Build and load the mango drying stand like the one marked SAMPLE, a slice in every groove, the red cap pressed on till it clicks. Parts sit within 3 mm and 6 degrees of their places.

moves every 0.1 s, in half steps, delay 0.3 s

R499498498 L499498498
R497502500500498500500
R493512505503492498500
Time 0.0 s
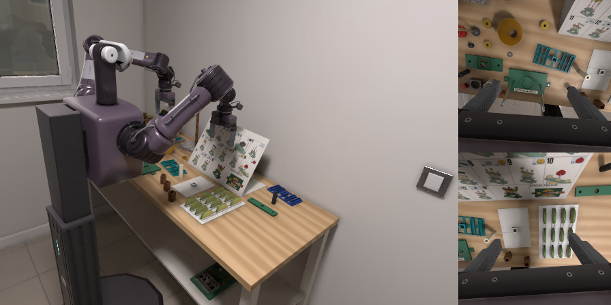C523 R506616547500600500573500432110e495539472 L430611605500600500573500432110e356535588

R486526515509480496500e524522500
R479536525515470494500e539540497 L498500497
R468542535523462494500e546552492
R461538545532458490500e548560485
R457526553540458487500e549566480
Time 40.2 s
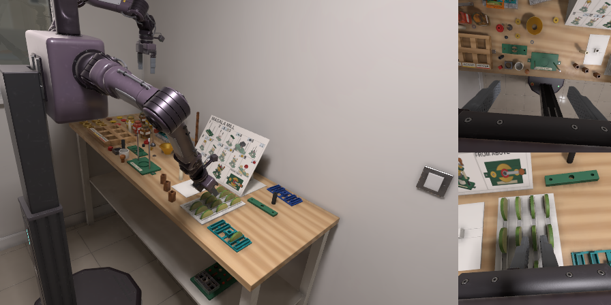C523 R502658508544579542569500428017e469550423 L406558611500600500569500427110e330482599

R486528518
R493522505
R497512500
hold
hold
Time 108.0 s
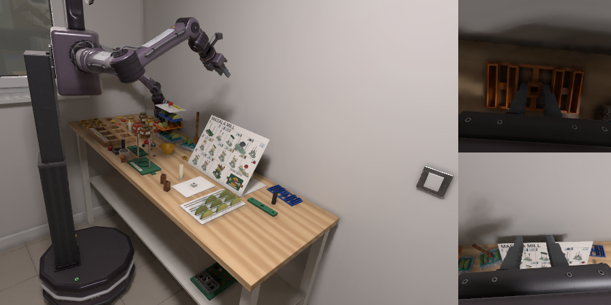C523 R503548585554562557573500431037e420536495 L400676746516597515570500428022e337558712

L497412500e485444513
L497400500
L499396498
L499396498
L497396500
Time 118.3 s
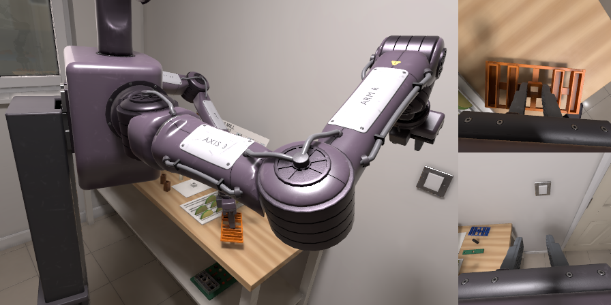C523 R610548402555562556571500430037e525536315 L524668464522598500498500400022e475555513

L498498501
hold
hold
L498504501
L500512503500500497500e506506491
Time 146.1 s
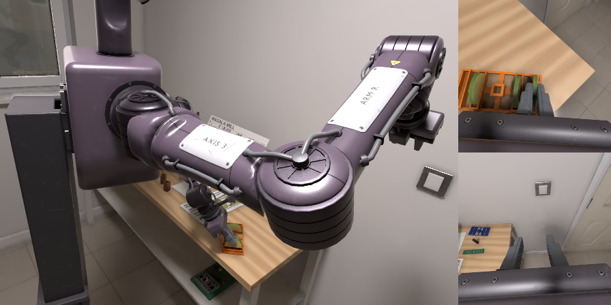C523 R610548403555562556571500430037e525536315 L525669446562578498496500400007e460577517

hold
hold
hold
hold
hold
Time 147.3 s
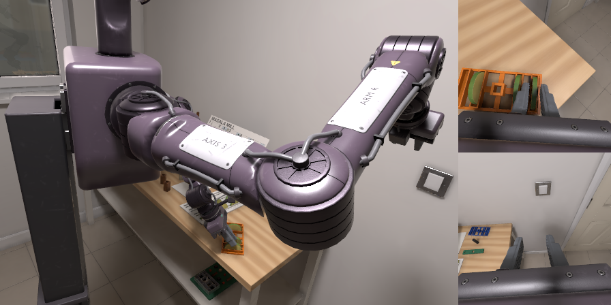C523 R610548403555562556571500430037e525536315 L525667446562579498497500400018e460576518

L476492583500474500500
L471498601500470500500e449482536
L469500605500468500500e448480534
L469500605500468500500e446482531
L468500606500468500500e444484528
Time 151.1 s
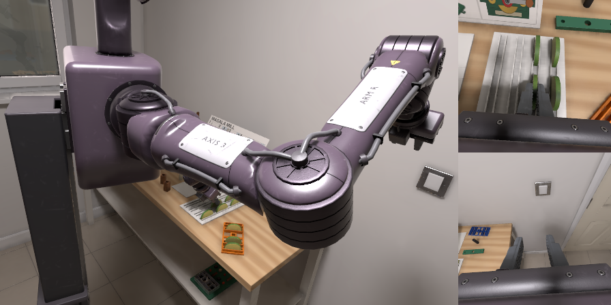C523 R610548403555562556571500430037e525536315 L507672510545579542568500427006e429572533

L500440497500512500500
L503452490500522500500
L513472476500530500500e500472510
L523492464500534500500e520484503
L532504452500534500500e530498498
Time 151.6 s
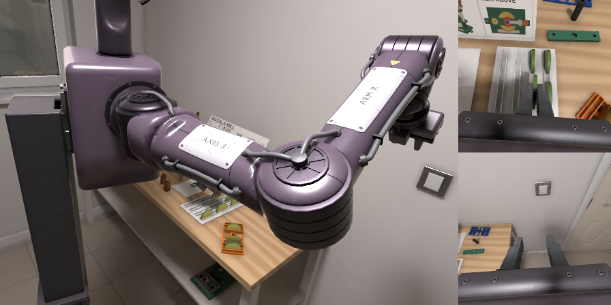C523 R610548403555562556571500430037e525536315 L508658509548578539563500422006e424567536

L533512447500534500500e535506494
L534514444500536500500e539506492
L533514442500536500500e540506491
L532514445500536500500
L531514446500536500500
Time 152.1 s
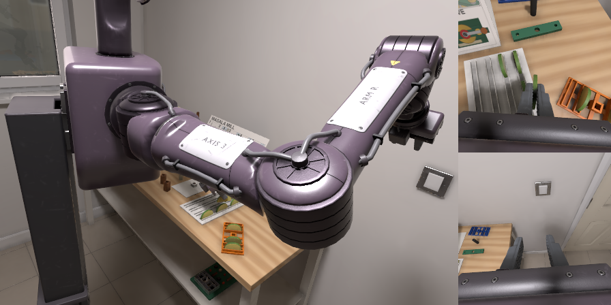C523 R610549403555562556571500430037e525536315 L516658498558579522535501406006e428564537

L527512451500532500500
L523510459500526500500
L515506472499518498500
L506502484499510498500
L500502493500504500500
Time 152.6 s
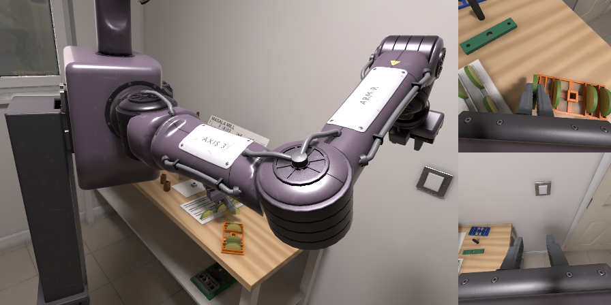C523 R610548403555562556571500430037e525536315 L524662483561579503504501400006e438566534

L497500500500502500500
hold
hold
L497510500e510500497
L496522501498500501500
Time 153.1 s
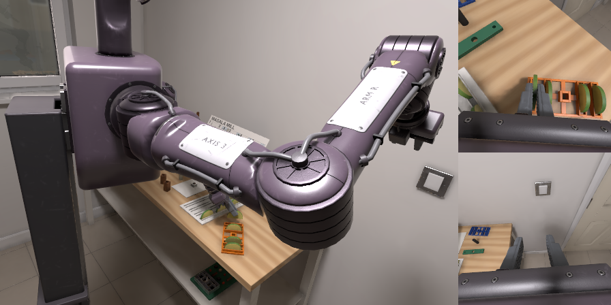C523 R610548403555562556571500430037e525536315 L526663480562579498496501400006e441567533

L496532501
L496536501
L496532501
L497520500499500498511
L497510502
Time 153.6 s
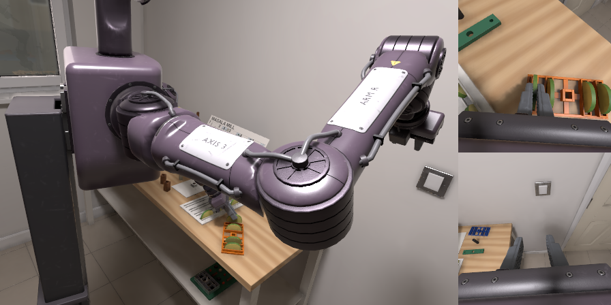C523 R610548402555562556571500430037e525536315 L526668480561579498496500400006e442568532

L497502502500500500500
hold
hold
hold
L497488500
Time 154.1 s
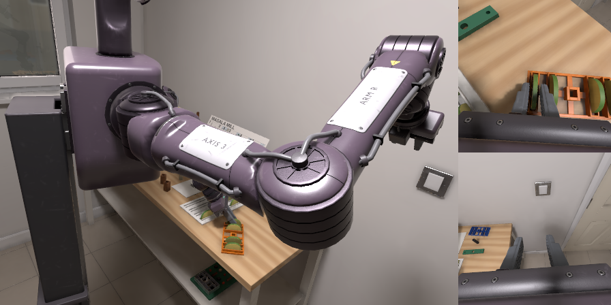C523 R610548403555562556571500430037e525536315 L526673480561579497496500400017e443571530

L497476500
L497466500500504500500e499480508
L499464498500510500500e500474510
L500474493500520500500e501476509
L499486488500528500500
L500494486500532500500
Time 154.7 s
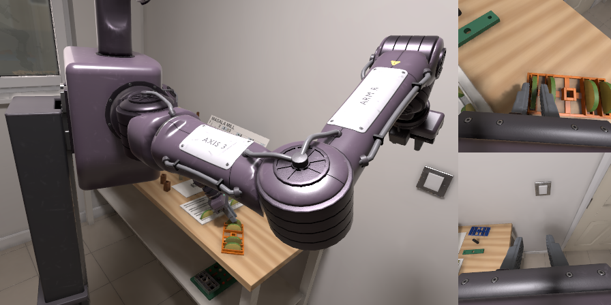C523 R610548403555562556571500430037e525536315 L526668479561579497495500400017e442569532

L498498484500534500500
L498498484499536498500
L498498484499538498515
L498498484500538500500e522484497
L498498484500538500500e527482496
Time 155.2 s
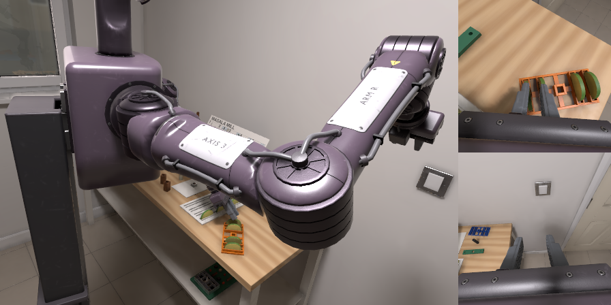C523 R610548403555562556571500430037e525536315 L526665476558579481470500405017e442564534

L498500487500536500500
L497500485500536500500
L497498485500536500500
L495498486500536500500
L495498486500538500500
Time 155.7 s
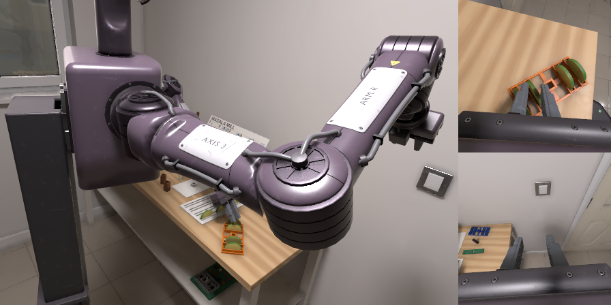C523 R610549403555562556571500430037e525536315 L527665472548579462438500421027e446560533

L495498486500538500500
L495500486500536500500
L496498488500536500500
L495498486500536500500
L496498488500536500500
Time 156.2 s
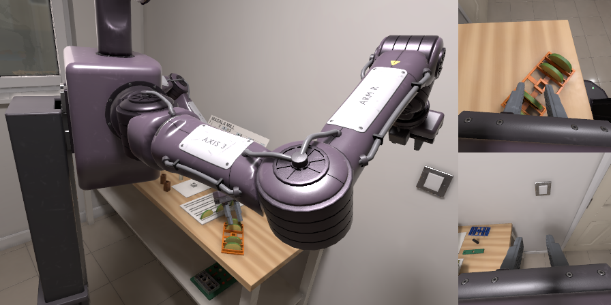C523 R610548403555562556571500430037e525536315 L526664468532579447415500448032e454558530

L495500489500536500500
L493500490500536500500
L495498489500534500500e531504471
L494498492500528500500e524512475
L495498493500518500500
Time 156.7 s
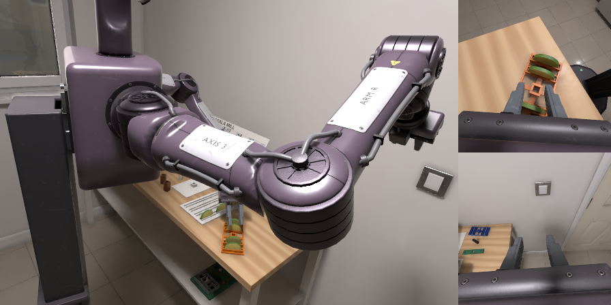C523 R610548403555562556571500430037e525536315 L525665464510579439401500484032e466555523

L496498498500512500500
hold
hold
L497508500
L497520500
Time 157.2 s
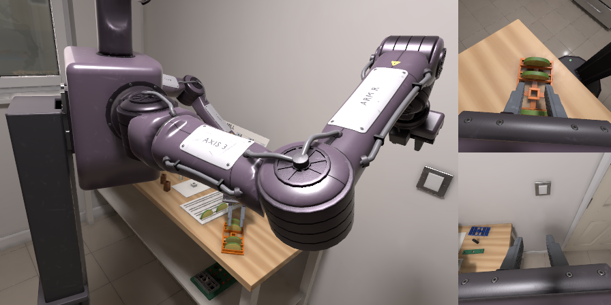C523 R610548402555562556571500430037e525536315 L525664462498579438400500503032e469556519

L496534501
L496542501500500497500
L496538501
L496526501
hold
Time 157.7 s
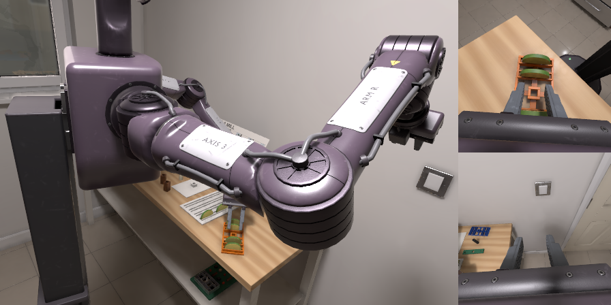C523 R610548403555562556571500430037e525536315 L525669462497579438400500504032e470559517

hold
L497498500500500500485
hold
hold
hold
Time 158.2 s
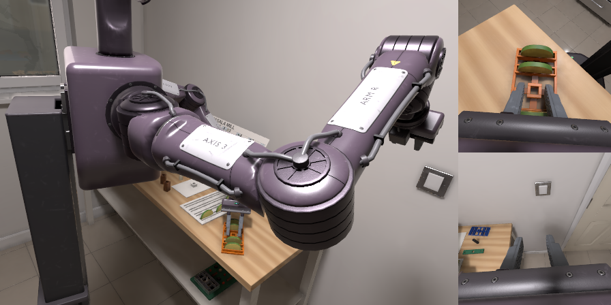C523 R610548403555562556571500430037e525536315 L525675462498579438400501504032e471563515

hold
hold
hold
L497500502500500500493
L497500502500500500504
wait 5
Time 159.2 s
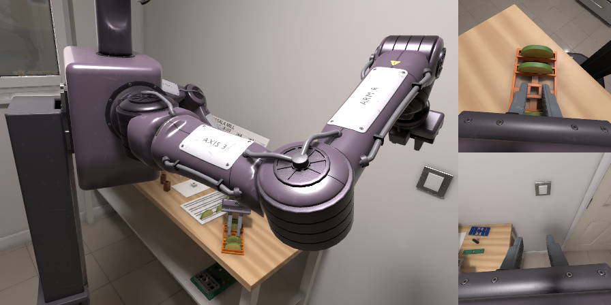C523 R610548402555562556571500430037e525536315 L525675462498579438400500504023e471564515

hold
R493504507 L496494501
R489512513 L496488501
R483526524 L498476501
R476538535 L498466501
R471550545 L497456500
R467558550 L496450501
R469554549 L498446504500498500500
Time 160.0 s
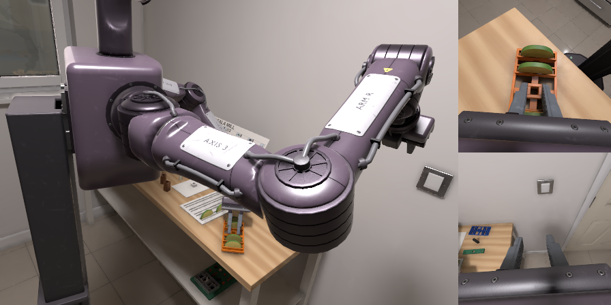C523 R608554408555562556571500430037e525537315 L525671462498579439400500503023e470561517

R475544540 L497448507498496501500
R481530528 L495450511498494501500
R487518516 L496452515500490500500e481470521
L497454520500488500500e478470521
R494500502 L495456523500486500500
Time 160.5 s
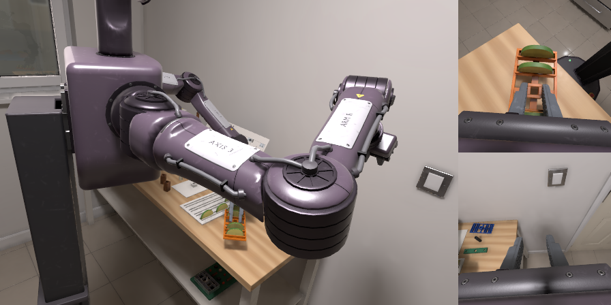C523 R602567418555562556571500430037e527540316 L525659463499579438400500501023e467554522

L496462525500486500500
R496498501 L497468527499486498500
L497470527499484498500
L497470527500484500500
L496470525498486501500
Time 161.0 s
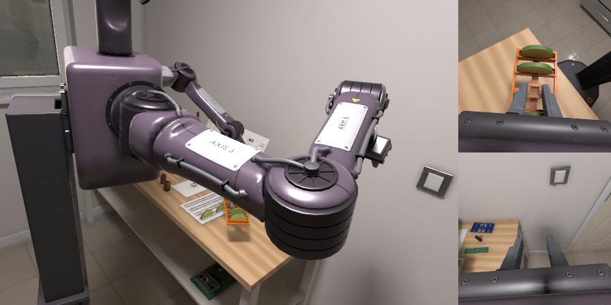C523 R601569420555562556571500430037e527541317 L525647469507579439401500489023e460546529

L496470525498486501500
L496472525500484500500
L496472525500484500500
L496470525500484500500
L497470527500484500500
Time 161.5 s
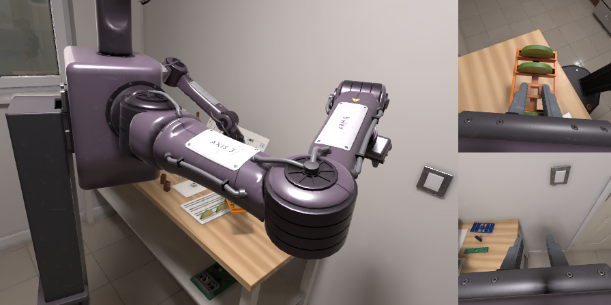C523 R601569420555562556571500430037e527541317 L524640476516579440403500474023e450543534

L497472527500486500500
L495472528500486500500
L497470527500484500500e476486507
L496470525499484498500e475484506
L496470525499486498500e475490506
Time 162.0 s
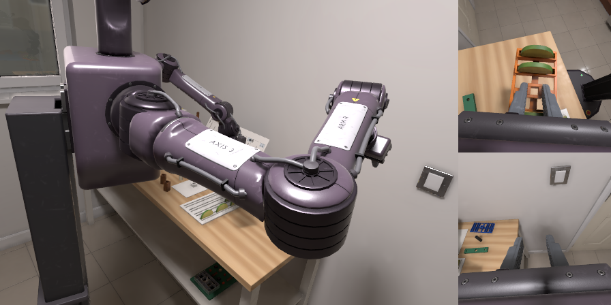C523 R601569420555562556571500430037e527541317 L524632483524579444408500460023e441541538

L496472525500486500500
L497472527500484500500
L497470527500484500500
L496470525500484500500
L496472525500484500500
